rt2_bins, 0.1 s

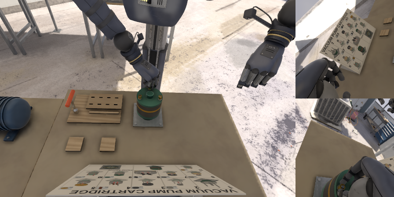R 359 65 997, 0 4 -100, 18 98 4, 1, tips 14 34 124, 17 57 125, 6 44 68, -10 40 59, -21 40 54. L 418 371 1150, 1 -1 -100, -91 42 -1, 15, tips 17 -26 106, 17 -68 108, 7 -44 74, -10 -40 66, -21 -39 59. Base. Camera 865 143 1490, -65 -11 -75, -23 97 6

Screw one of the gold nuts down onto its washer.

0 128 128 128 128 128 89 255 128 128 128 128 128 128 128 128 128 128 128 128 128 128 127 128 128 128 128 128 128 215 128 128 128 128 128 128 128 128 128 128 128 128 128 128 128 128 128 128
